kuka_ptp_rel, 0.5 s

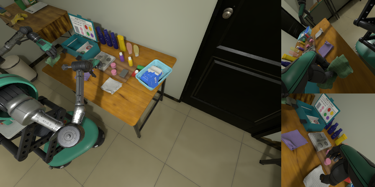R joints -1 65 21 132 73 -68 2, 453 -279 887, 9 4 -100, 87 49 10, 55, tips 15 11 124, 21 82 125, 4 82 125, -12 82 122, -27 85 109. L joints 43 52 -25 113 92 -88 -49, 444 180 843, 0 1 -100, 0 100 1, 1, tips 17 -39 125, 21 -56 127, 4 -54 126, -13 -48 122, -28 -49 109. Torso joints 171. Base. Camera 120 -858 1528, 42 30 -86, 48 -87 -7

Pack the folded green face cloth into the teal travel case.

R: PTP_REL {A1 24.92, A2 -0.97, A3 -31.21, A4 0.13, A5 0.19, A6 4.23, A7 -4.05}
R: GRIP(55.6)
L: PTP_REL {A1 -1.53, A2 -0.10, A3 -0.56, A4 -0.11, A5 -1.13, A6 1.46, A7 -0.99}
L: GRIP(0.0)
